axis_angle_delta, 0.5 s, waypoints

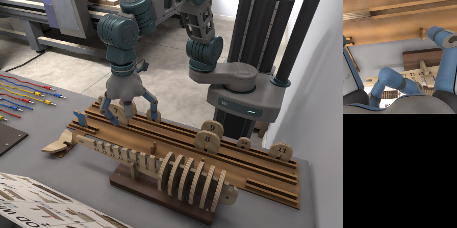R 549 -219 140, 1 1 -100, 72 69 1, 84, tips 0 -126 136, 77 0 157, 0 -23 98, -38 0 158. Base. Camera 950 130 578, -69 -35 -63, -47 88 3

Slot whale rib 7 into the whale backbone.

position: -7.0 -12.6 -1.6; rotation: 0.00 0.01 -1.00 35.2; gripper: 8.4; thumb: 0.0 0.0 0.0; index: 0.0 0.0 0.0; middle: 0.0 0.0 0.1; ring: -0.1 0.0 0.1
base: 0.0 0.0 0.0
